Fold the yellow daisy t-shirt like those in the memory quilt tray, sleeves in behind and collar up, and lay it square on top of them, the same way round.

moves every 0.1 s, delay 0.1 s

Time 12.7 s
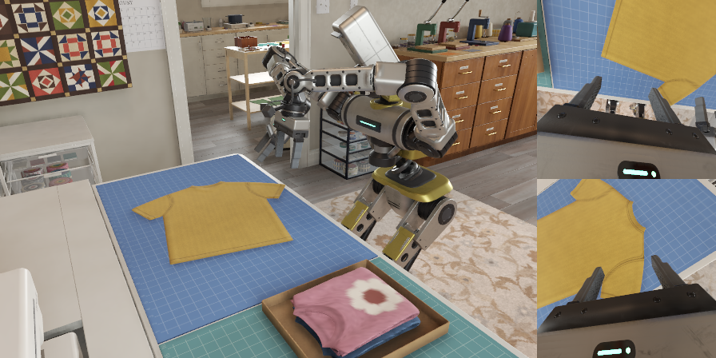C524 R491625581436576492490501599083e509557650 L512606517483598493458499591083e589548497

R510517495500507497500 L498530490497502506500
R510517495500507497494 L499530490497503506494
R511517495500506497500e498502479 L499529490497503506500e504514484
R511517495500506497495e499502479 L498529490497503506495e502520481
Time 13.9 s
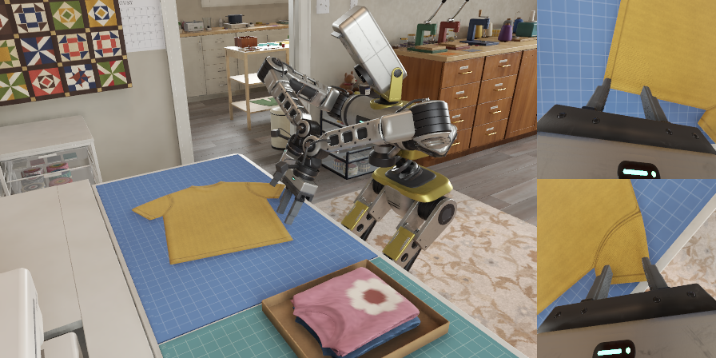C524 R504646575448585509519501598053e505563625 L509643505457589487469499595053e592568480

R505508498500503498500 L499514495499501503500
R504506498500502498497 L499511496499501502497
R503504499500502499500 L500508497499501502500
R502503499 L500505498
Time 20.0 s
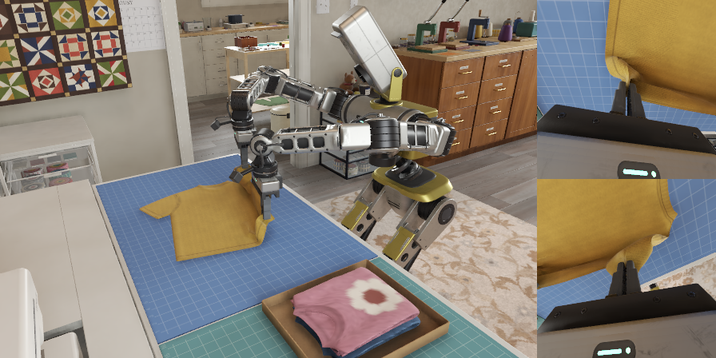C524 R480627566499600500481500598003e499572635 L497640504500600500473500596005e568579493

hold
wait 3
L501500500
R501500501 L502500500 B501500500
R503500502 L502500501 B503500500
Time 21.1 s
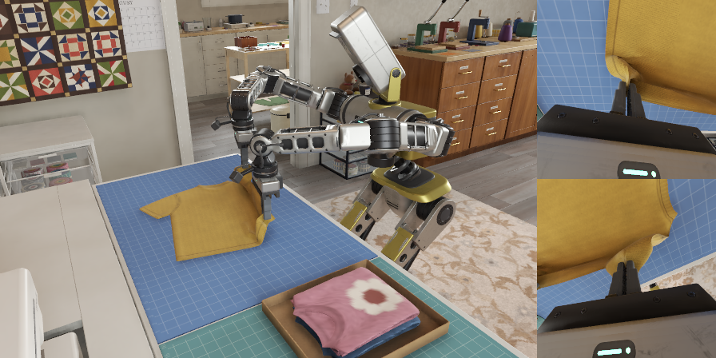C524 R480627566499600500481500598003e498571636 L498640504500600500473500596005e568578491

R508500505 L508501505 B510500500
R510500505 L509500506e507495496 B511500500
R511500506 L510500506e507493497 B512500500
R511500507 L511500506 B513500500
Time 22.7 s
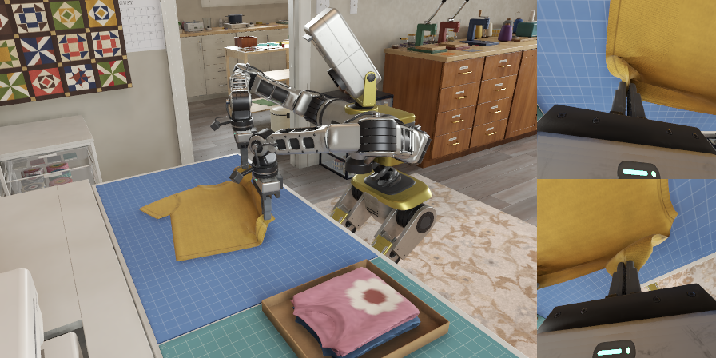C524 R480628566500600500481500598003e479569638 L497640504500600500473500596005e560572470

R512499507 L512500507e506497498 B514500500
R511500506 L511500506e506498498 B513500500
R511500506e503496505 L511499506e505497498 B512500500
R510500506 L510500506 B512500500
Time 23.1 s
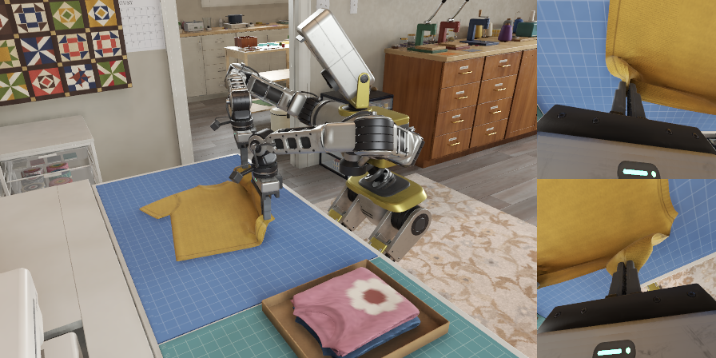C524 R480627565500600500481500598003e474569637 L497640504500600500473500596005e557570467

R508500505 L509500505 B511500500
R507500505 L507500505 B509500500
R507500504 L506500504 B508500500
R506500503 L506500503 B506500500
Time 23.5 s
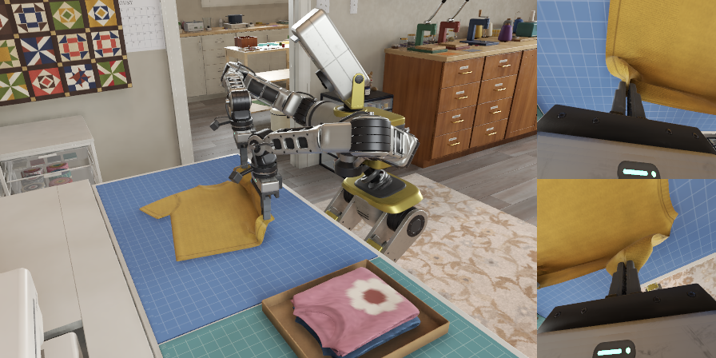C524 R480627566500600500481500598003e471567637 L497640504500600500473500596005e555569463

R504500502 L504500502 B505500500
R504500502 L503500502 B504500500
R502500502 L502500501
hold
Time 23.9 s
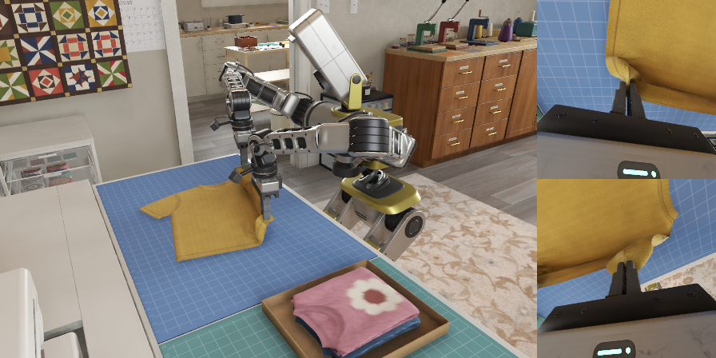C524 R480628565500600500481500598003e469567637 L497640504500600500473500596005e554569462

hold
L500500500
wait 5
R499500500500499499500 L500500500500500499500
R498500499501499498500 L499500500
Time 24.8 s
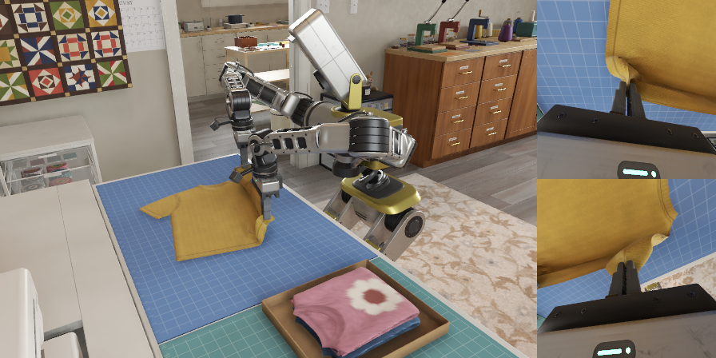C524 R480627566500600500481500598003e469567637 L497640504500600500473500596005e554569462

R496500499501498497500 L498500500501500497500
R495501498502497496500 L498500499502500496500
R492502497502497495500 L498501499502500495500
R491502497503496494500 L498501499502500493500
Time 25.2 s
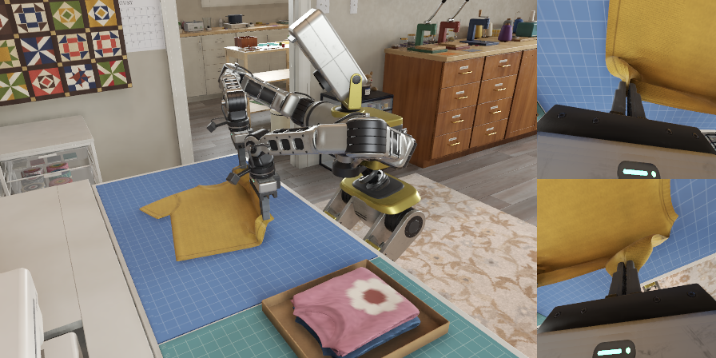C524 R478628565505600502478499598003e468569636 L497640504504600501473500596005e552570462

R490503497503495493500 L497501499502500492500
R489504496503494493500 L496501499502500492500
R487505496504494492500 L495502499503500492500
R487507496505494491500 L495503499503500491500
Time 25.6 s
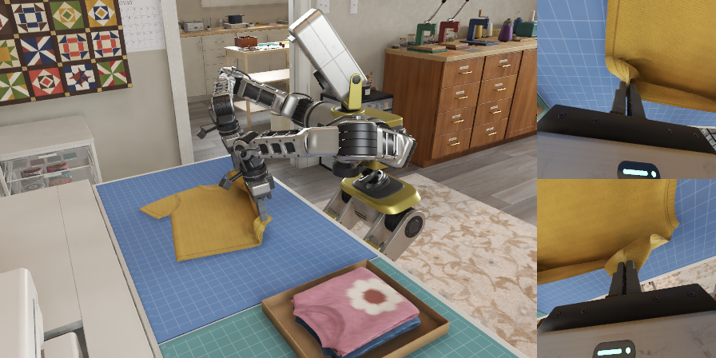C524 R474629564515599507471498596003e466571632 L495640503516599504473500596005e547572464

R487509495504493491500 L496503499503500490500
R486510495504493491500 L496503499503500490500
R486511495504493491500 L495504498503500490500
R486512496505493491500 L495504498503500490500
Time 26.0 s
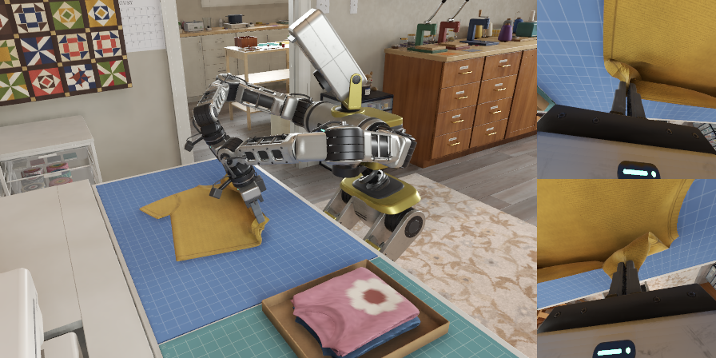C524 R468632562528595515461497592003e463576625 L493642503530595508473500596005e541576468

R486513496505494491500 L496504499503500490500
R487513495504494491500 L496505498503500491500
R488513496504494492500 L496505498502500491500
R488512496504494493500 L496505499502500492500
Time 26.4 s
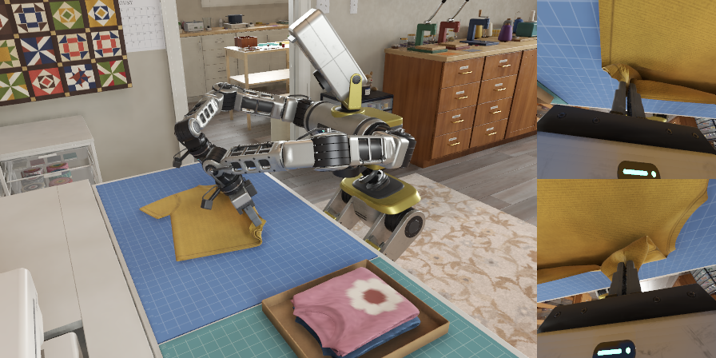C524 R462638560540588524452497588003e461582615 L491643502544589513473500596005e534581472

R489512497503495493500 L496504499502500493500
R490511497503495494500 L497504499502500493500e488508512
R492509497502496495500 L498503500502500494500
R494507498502497496500 L498502499502500496500
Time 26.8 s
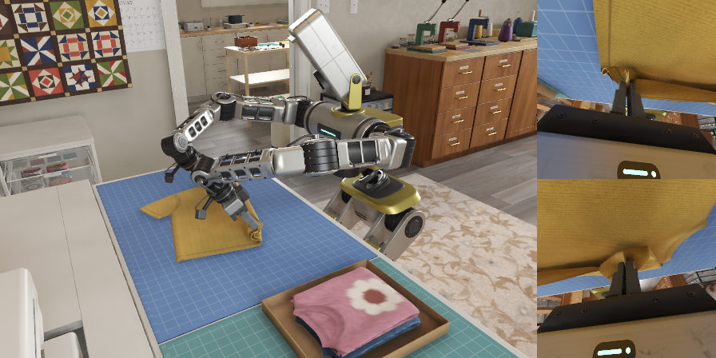C524 R457643559547582532445499583003e461588605 L490645502555582515473500596005e528586478

R496505499502498497500 L499502499501500497500
R497503499501498499500 L499502500500501498500
hold
R500500500500500500500
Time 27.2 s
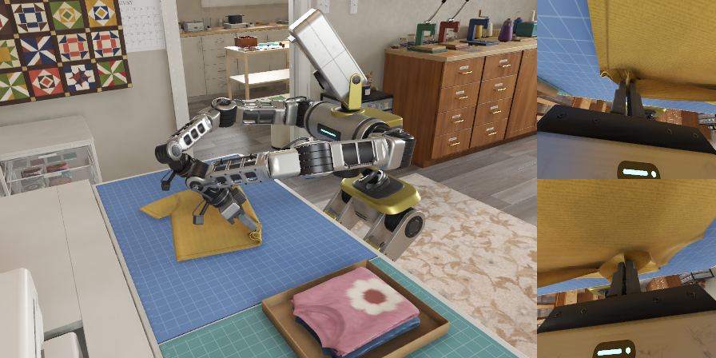C524 R455646558550579536441500581003e462591600 L489646502559579516473500596005e526588480

R500500500
hold
R500500500500500500510 L500500499500499500508
L500500498
R500500500500500500509 L501500496500500500510
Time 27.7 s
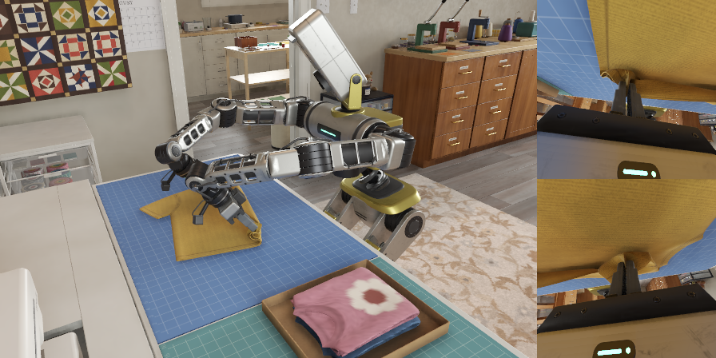C524 R454646558550579536442500581013e462591600 L489646501559579516473500596012e526588480

L501500495
R500500500500500500509 L500500495500500500509
L499500495
R500500500500500500509 L499500494500500500509
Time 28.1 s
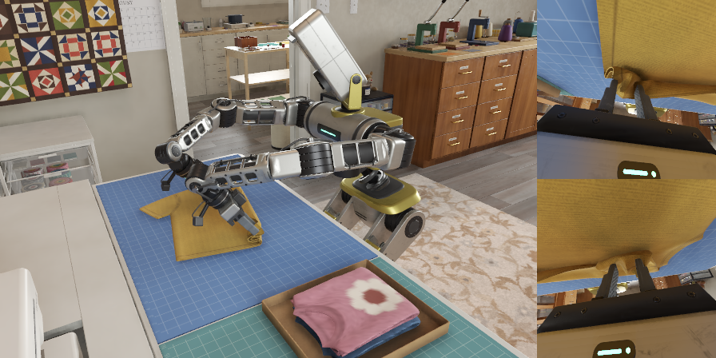C524 R454646558550579536441500581031e462591600 L489646499559579517473500596031e526588480

L500500494
R500500500500500500510 L500500495500500500510
L499500495
L499500494
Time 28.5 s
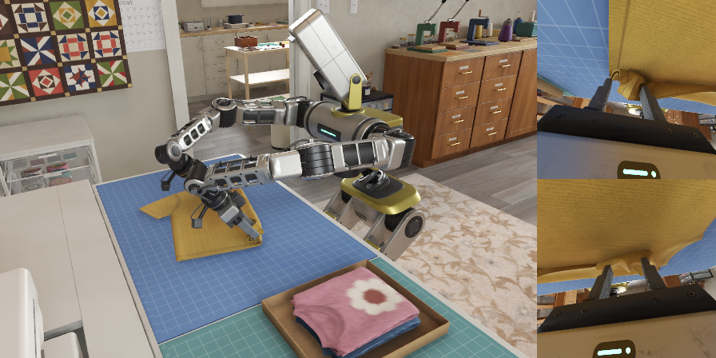C524 R454646558550579536441500581050e462591600 L489646497559579517473500596050e527589479

R498499499499500500500 L498499496
R496497499499500501500e501495499 L496497498500500501500
R494495498498499503500e501492499 L494494498499500503500
R491492497496498505500 L491492497498500504500
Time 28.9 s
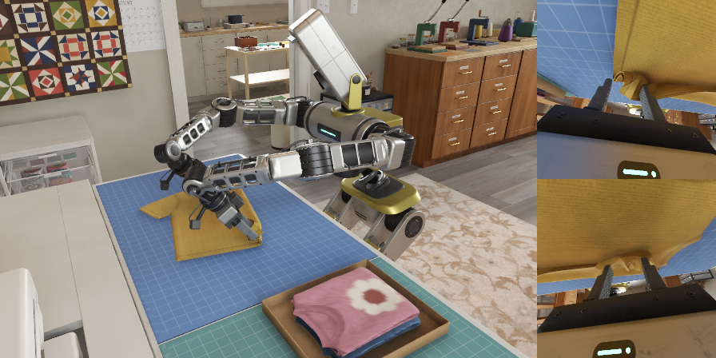C524 R454645558549579535442500581050e462591600 L487646495558579517473500596050e526589480

R488490496495498506500 L488490496498500505500
R486489496495499506500 L486488496498500506500
R485488496495498506500 L485487495498500507500
R484487495494498507500 L484487495498500507500
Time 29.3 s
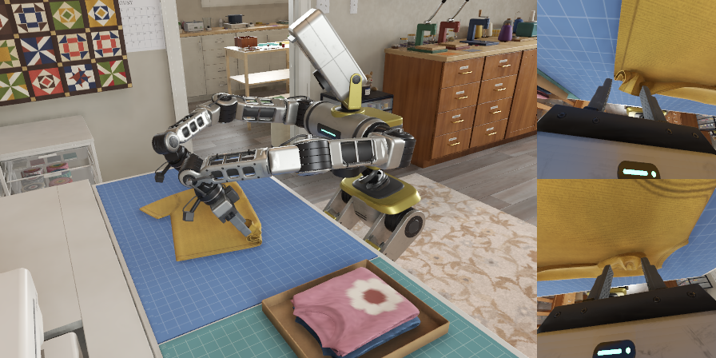C524 R449641556542586531440500580050e462587601 L482641494552584515472500596050e525586482

R484487494494498508500 L483487495498500507500
R484487495494498507500 L483486495498500507500
R485487496494498507500 L485487495498501507500
R486488496494498507500 L486488496498501507500
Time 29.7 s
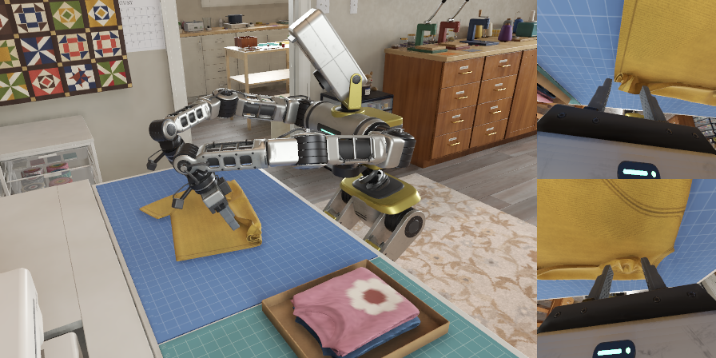C524 R441635554531592524437501578050e463583602 L475635491543590512472500596050e524584485

R488490496495498506500 L487490496498500506500
R490492496496499504500 L489492496498500504500
R493494497498499503500 L493494498499500503500
R495496499499500502500 L496496499499500502500
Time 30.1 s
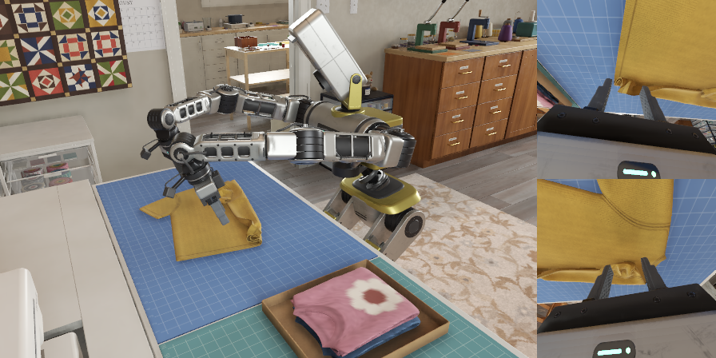C524 R436630553522596518435501576050e463580603 L469630490535593510473500596050e522582489

R498498499499500501500 L498498499
R499500500
hold
hold
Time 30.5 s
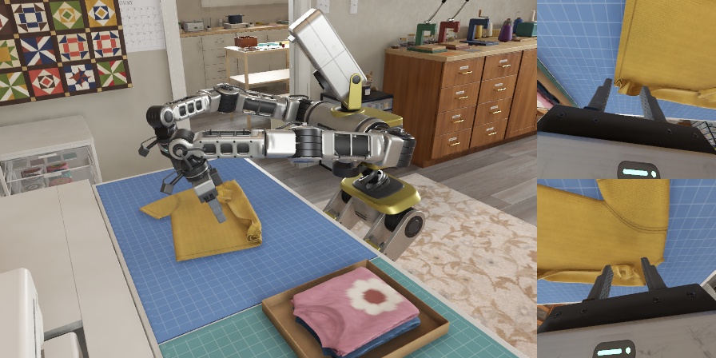C524 R435629552520597517435500576050e463580603 L468629490533594509473500596050e522582490

R504500501500497502500e501494505 L503500500500502501500
R508500503499494503500 L506500501499505502500e511487487
R510499504499493504500 L507499502499508503500
R510499504499493504500 L508499503499509503500
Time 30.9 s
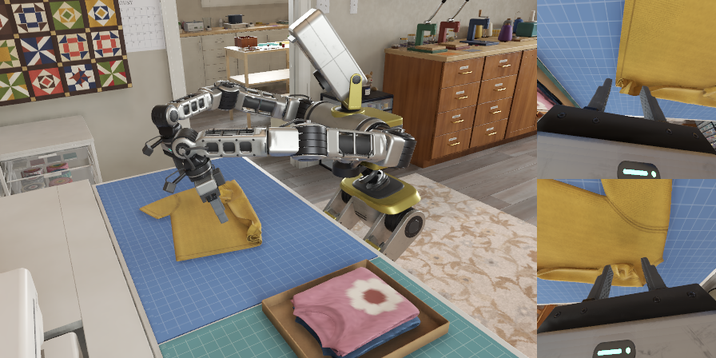C524 R437629553516597517430499572050e463578606 L470629490532595506478501598050e524580487

R511499503499492504500 L509499503499509503500
R512500504498490504497 L509499503499509504500
R512500505498489505500 L509499503498510504500
R512499504498490505500 L510500503498511504500
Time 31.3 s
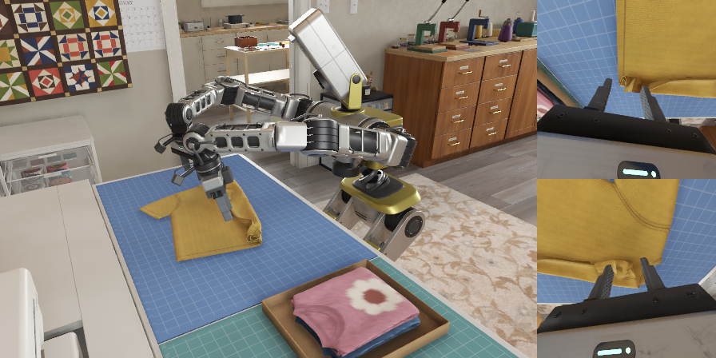C524 R442629555506598517421495561047e463575612 L474629491527596500493502600050e530575481

R513500504499489505500 L510500503499512504500
R513501504498488506500 L510500503499512504500
R512501504498488506500 L510500503498512504500
R512501504498488506497 L510501503498513504500e513491493
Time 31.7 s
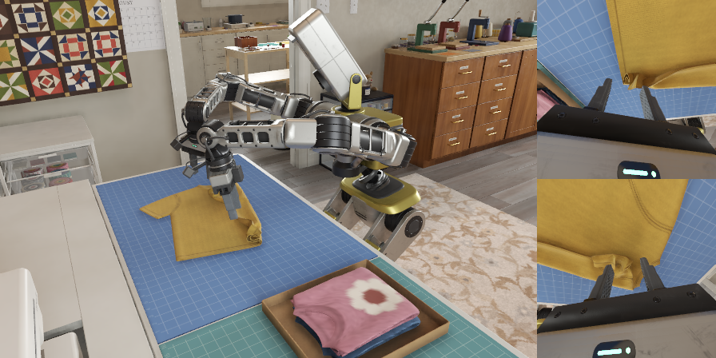C524 R448629556494599514412488547047e464573619 L478629492520598493511505599050e536571475

R512502504498487506500 L509501502498513504500
R512502504498487506500e502496511 L509501503498513505500
R511502504498487506500e503494511 L509502503498514505500
R511503504498487507500 L509502502498514505497
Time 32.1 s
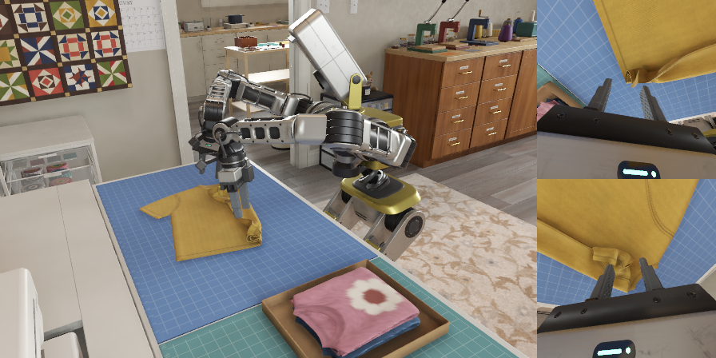C524 R453630558482598509406480529044e465572624 L483630494510599487531509595050e541568471

R511503503498486507500 L508502503498514505500
R510503502498486507497 L508503503498514505500
R509504502498486507500 L508504502498514505500
R508505502498486506500 L507504502498514505500
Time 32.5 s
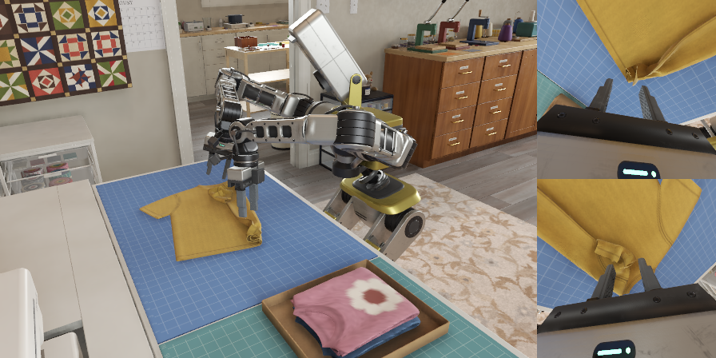C524 R458632559470595501405470509041e465571629 L486631495499599483550515585047e547567467

R508505502498487506500 L506504502498514504500
R507505502498487507500 L506504502498514504500
R506505502498487507500 L506504502498513505500e512498494
R506506501498487506497 L505504501498513505500
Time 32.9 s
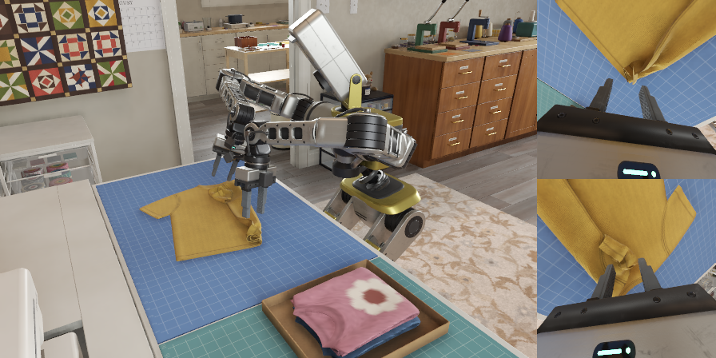C524 R461634560461592491409460491041e466572633 L489633495488597481566522572047e552567463

R505507501498487506500 L504505501498513505500
R504507500498487507500 L504506501498513504500
R504506501498488506500 L503506501498513504500
R503506500499488506500 L503506501498512504500
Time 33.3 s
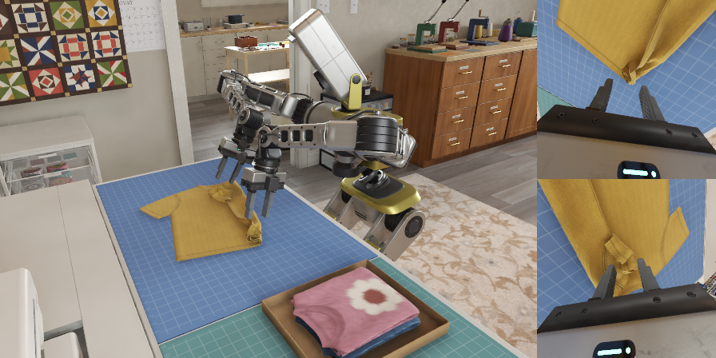C524 R463637560454587480417450474038e466575638 L491635496477596482577529557047e557568460

R502507500499489506500 L503505501498511504500
R502507500498489505500e502504509 L502505501498511504500
R501506500498490505497 L501505500498511504500
R501505499499490505500 L501505500499510504500
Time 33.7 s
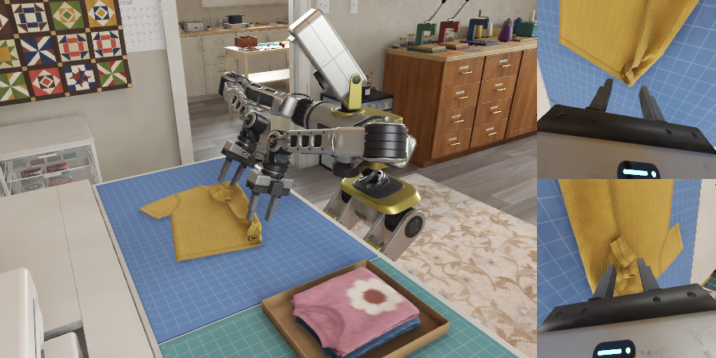C524 R464639560451582470427443462038e466577642 L492637496468593484584536542047e561570457

R501506499499491504500 L501505500499509503500
R500505499498492504500 L501505500499508502497
R500505500499493504500 L500504500499507503500
R500505500499494503500 L500504500499507503500
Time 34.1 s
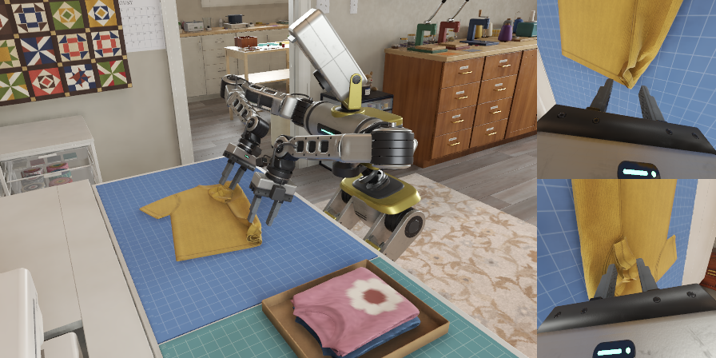C524 R464642560450578462437438454035e467580645 L492640496461591487587541529044e564573455

R500503499499496502500
R500501500
hold
hold
hold
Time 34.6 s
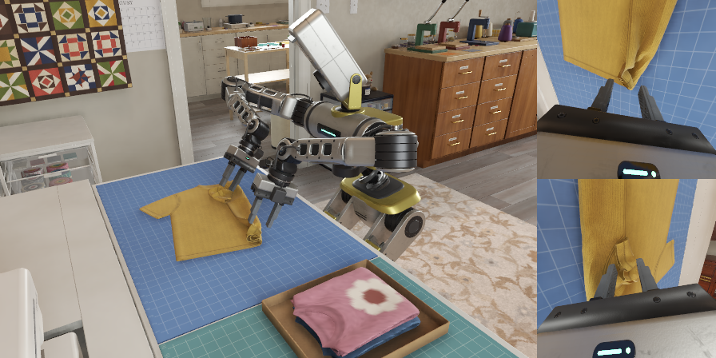C524 R464643559450577459441436451035e467582647 L492640496459590489587543525044e566574454

hold
R498498501500498500500
R496497502500495500500
R494497503500493500500 L500501500
R494497503500492500500 L499502500
